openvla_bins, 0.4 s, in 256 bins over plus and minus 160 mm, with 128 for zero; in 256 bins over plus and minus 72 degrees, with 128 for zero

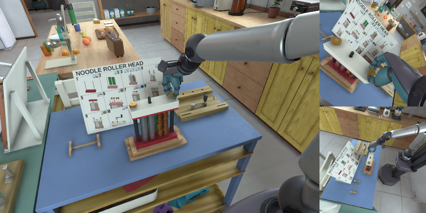R 47 -48 716, 4 80 60, -50 -51 70, 20, tips 16 29 124, 24 63 125, 6 65 125, -10 40 60, -21 40 54. Base. Camera 645, -3 -79 -61

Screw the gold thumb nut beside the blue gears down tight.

128 128 128 130 180 167 12 129 132 127 128 127 127 128 126 127 128 129 127 127 129 126 128 128 128
